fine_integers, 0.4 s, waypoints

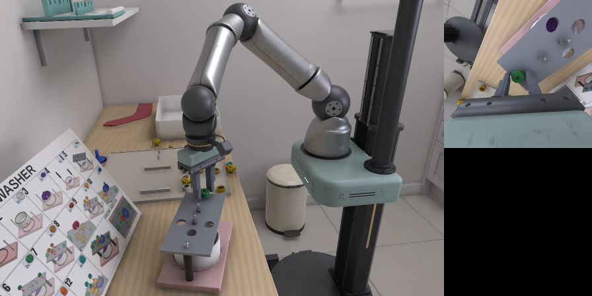R 466 272 922, 0 0 -100, 78 63 0, 34. Base. Camera 489 995 1372, -9 -90 -42, -99 11 -3
46608,27228,92157,-13542,-28340,33,3378,0,0,0

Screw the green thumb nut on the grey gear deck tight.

46533,27200,92111,988,-31410,44,3378,2,11,0
